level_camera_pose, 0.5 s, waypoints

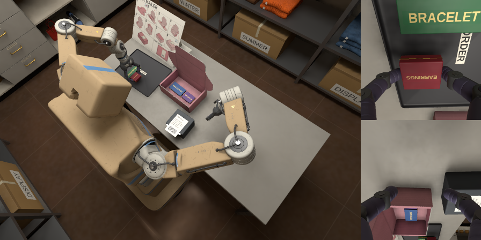R 82 978 469, -25 94 24, -68 0 -73, 64, tips 0 -41 146, 0 40 147. L -388 1077 792, 16 98 -13, 62 0 78, 48, tips 0 34 146, 0 -31 146. Base. Camera 1125, -8 91 40, 100 9 0
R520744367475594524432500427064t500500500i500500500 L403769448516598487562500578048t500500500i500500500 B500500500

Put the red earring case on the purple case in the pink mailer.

R521744367475594524432500427064 L428756451515598486567500574033t500483496i500524493
